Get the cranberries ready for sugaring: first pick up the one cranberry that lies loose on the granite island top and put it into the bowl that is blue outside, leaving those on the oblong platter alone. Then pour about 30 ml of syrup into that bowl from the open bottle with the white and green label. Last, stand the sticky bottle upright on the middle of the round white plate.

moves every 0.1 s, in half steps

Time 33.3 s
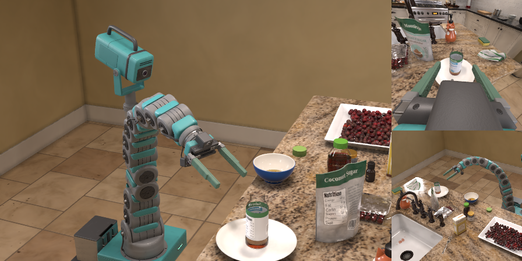C524 R515674568559537428423500437080e451672669

hold
hold
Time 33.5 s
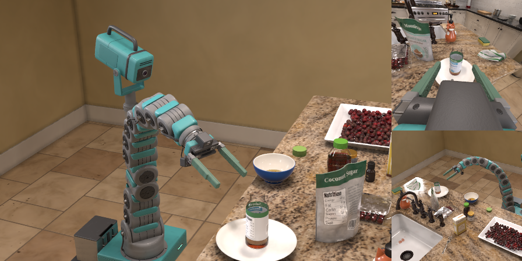C524 R515674568559537428423500437080e451672669

hold
hold
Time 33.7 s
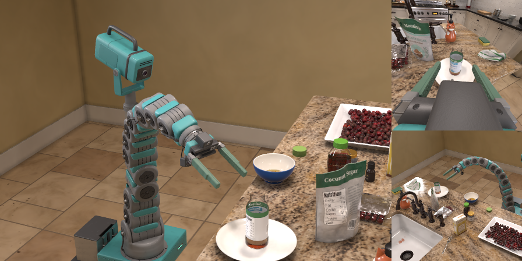C524 R515674568559537428423500437080e451672669

hold
hold
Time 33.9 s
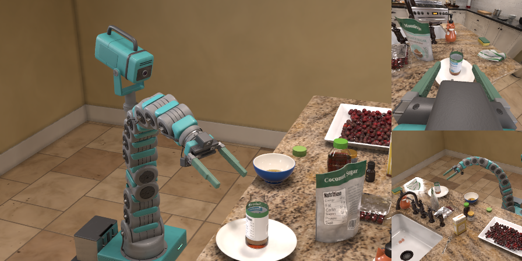C524 R515674568559537428423500437080e451672669

hold
hold
